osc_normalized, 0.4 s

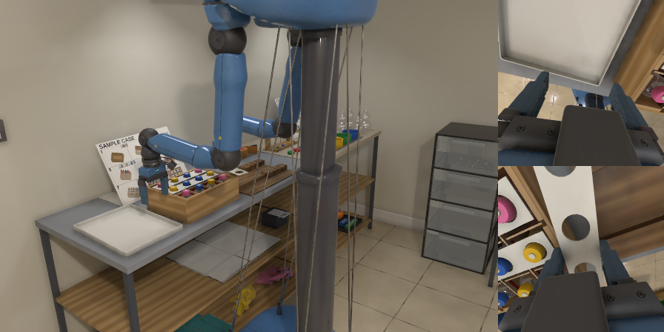R 474 -188 135, 1 0 -100, -21 -98 0, 56. L 416 275 150, 1 0 -100, 8 -100 0, 94. Base. Camera -754 1197 740, 58 -75 -32, -79 -61 -3

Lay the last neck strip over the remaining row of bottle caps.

[-0.052, 0.181, 0.041, -0.003, 0.003, -0.448, -0.15, 0.000, 0.000, 0.000, 0.000, 0.000, 0.000, -1.00, 0.000, 0.000, 0.000]
